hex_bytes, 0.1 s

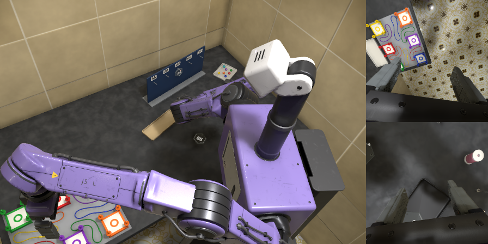R 288 1175 1037, -35 92 17, 9 -14 99, 75. L -255 765 317, 0 100 0, 6 0 -100, 94. Base. Camera 2049, 5 78 62, 100 -6 0

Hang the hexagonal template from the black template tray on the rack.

7517897F984A73C78832E800800800800800800000800800800
